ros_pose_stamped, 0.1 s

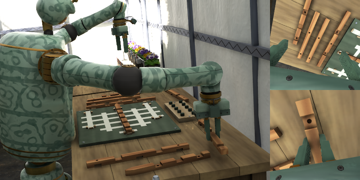R 546 -475 32, -1 0 -100, 97 -25 -1, 21. L 518 384 251, 0 0 -100, 1 -100 0, 110. Base. Camera -75 -1636 515, 29 93 -23, 94 -32 -10
right_pose: {position: {x: 0.5460, y: -0.4754, z: 0.0319}, orientation: {x: -0.791, y: -0.611, z: 0.004, w: 0.001}}
right_gripper: {position: 0.0208}
left_pose: {position: {x: 0.5176, y: 0.3843, z: 0.2514}, orientation: {x: -1.000, y: -0.003, z: -0.001, w: 0.002}}
left_gripper: {position: 0.1100}
base: {forward: 0.0000, left: 0.0000, turn_left: 0.000}

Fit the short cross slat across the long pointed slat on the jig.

right_pose: {position: {x: 0.5377, y: -0.4427, z: 0.0613}, orientation: {x: -0.822, y: -0.569, z: 0.004, w: 0.002}}
right_gripper: {position: 0.0000}
left_pose: {position: {x: 0.5174, y: 0.3845, z: 0.2514}, orientation: {x: -1.000, y: -0.003, z: -0.002, w: 0.002}}
